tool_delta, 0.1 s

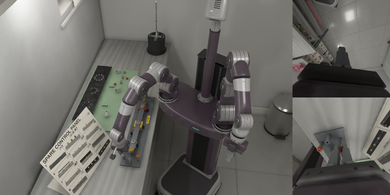R -179 1399 1006, 4 98 21, -98 0 20, 15. L 351 1166 793, -14 98 -17, 78 0 -63, 0. Base. Camera 2309, -2 69 72, 100 3 0

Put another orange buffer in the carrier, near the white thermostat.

R501501502500500500497 L500500500 B500500500
